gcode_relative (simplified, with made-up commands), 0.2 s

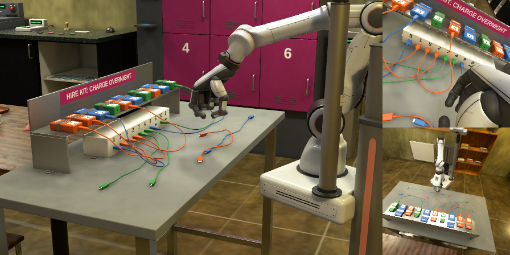R 369 232 929, -17 10 -98, 97 20 -14, 10, tips 24 44 155, 25 89 157, 9 62 106, -14 57 94, -30 56 85. Base. Camera -864 1466 1401, 70 -66 -28, -68 -73 0

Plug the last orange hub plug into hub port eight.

G91 G1 X-6.4 Y25.2 Z3.9 A-0.1 B-1.0 C14.1 S10.2
